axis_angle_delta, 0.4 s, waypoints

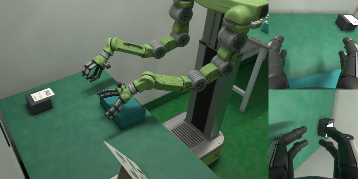R 714 -267 926, 80 10 -59, 58 6 81, 26, tips 18 -21 147, 18 21 147, -18 21 146, -18 -21 146. L 760 20 941, 86 -27 -43, -25 -96 11, 126, tips 18 75 147, 18 -74 147, -18 -74 146, -18 74 146. Base. Camera 1207 929 1830, -45 -65 -62, -83 56 1

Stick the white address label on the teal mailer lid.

right position: 8.6 -5.4 1.2; rotation: 0.05 -0.87 0.49 4.5; gripper: 2.6; thumb: 0.0 0.0 0.0; index: 0.0 0.0 0.0; middle: 0.0 0.0 0.0; ring: 0.0 0.0 0.0
left position: 0.9 0.4 1.8; rotation: 0.07 0.99 0.09 11.9; thumb: 0.0 0.0 0.0; index: 0.0 0.0 0.0; middle: 0.0 0.0 0.0; ring: 0.0 0.0 0.0
base: 0.1 0.0 0.0
